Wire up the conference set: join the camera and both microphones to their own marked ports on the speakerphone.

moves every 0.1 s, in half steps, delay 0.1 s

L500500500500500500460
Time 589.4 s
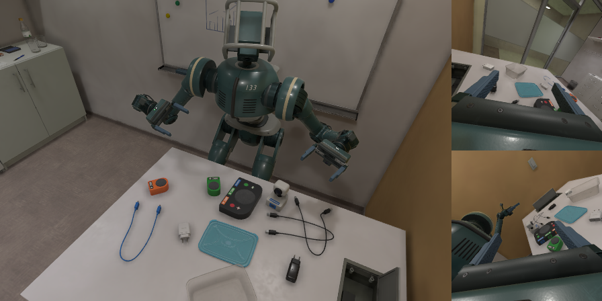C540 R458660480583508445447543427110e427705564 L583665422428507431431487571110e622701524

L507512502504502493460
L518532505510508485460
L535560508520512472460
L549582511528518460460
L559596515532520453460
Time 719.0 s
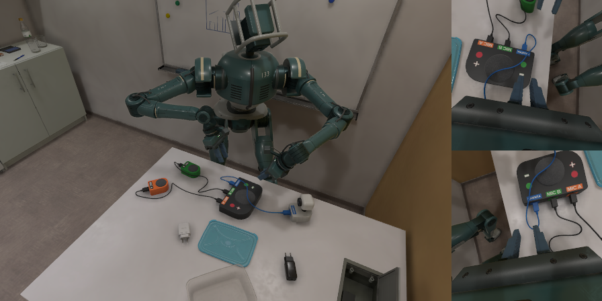C540 R504703475537591480453500412027e410655504 L542703448450582527547500588014e621655487

hold
hold
hold
hold
hold
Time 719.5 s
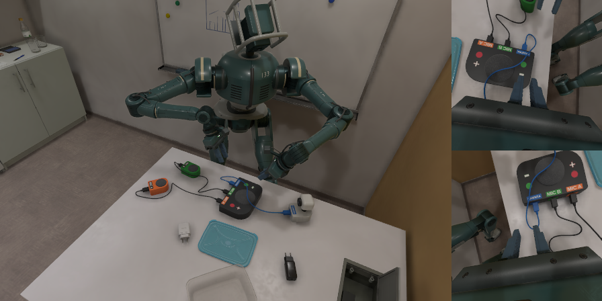C540 R504703475537591480453500412027e410655504 L542703448450582527547500588014e621655487

done
